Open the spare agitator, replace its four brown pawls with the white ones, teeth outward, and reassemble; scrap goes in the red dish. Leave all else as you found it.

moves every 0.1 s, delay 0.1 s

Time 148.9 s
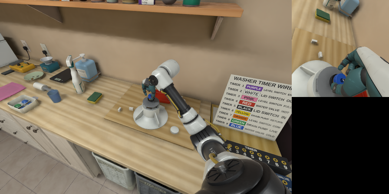C540 R505614390500600500434500575023t517518625i516568625m506544574r490540566l479539559e558609316 E465540

R511498520i499504500
R511499509t496510499
R516499487t499511498i500502500
R512498473t500507499
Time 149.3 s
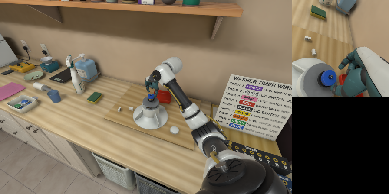C540 R510614394500600500434500575023t514520625i515572625m506544574r490540566l479539559e559606318 E465540

R498497473t501500500
R487497477
R487499476t500497501i501494500
R487498489i501491500
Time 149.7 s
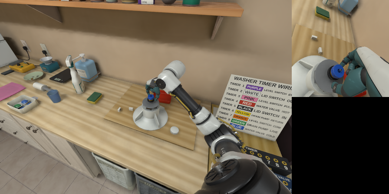C540 R509613385500600501434500575025t515522624i514579626m506544574r490540566l479539559e570604313 E465540

R483498513t500499500i501490499
R485499526i501491499
R498499524i500499500
R509499520t499507499i500502500
